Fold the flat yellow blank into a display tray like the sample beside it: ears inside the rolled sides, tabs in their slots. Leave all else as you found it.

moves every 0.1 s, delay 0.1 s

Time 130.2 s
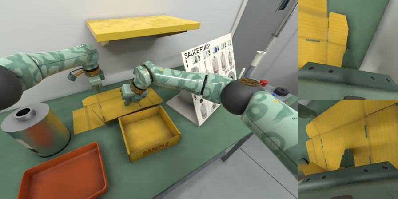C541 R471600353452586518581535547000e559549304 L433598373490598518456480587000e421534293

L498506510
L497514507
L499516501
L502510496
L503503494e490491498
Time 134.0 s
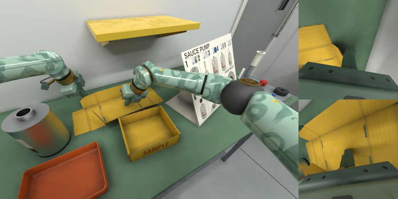C541 R471600353452586518581536547000e559549305 L423594358513595529484473595000e390529277

L514497475495508496500
L521497477495512494500
L527499484495513494500e501501501
L530501492497513494500e506502506
L531503502501514495500e509505509
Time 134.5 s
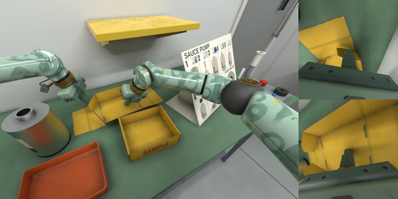C541 R471600353452586518581535547000e559549305 L433593346525595518500481598000e386529273

L528505510505514496500
L524506516508513496500
L519507519508512496500
L512507520507512498500
L507507518507513500500
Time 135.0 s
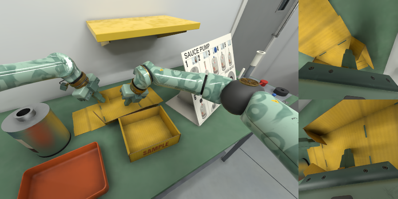C541 R471600353452586518581536547000e559549305 L446595352536591520520472594000e391534278

L503505514507513501500
L501502508506512502500
L502492497504509504500
L505482487502507505500
L504472477501508507500e492475492
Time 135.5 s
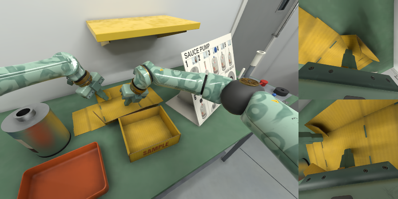C541 R471600353452586518581536547000e559549305 L448594356537591521543463583000e394537281

L500467471501511510500
L488470467502512512500
L475479468502513512500
L464497475501513511500
L460514486501513511500
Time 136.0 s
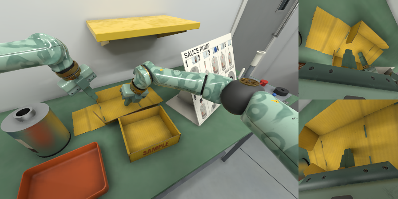C541 R471600353452586518581536547000e559549305 L442580340523595519566470570000e387525273

L467530501501513512500
L477539512501513512500e505513508
L487540512502512512500
L494535507502512511500
L498525503501507507500
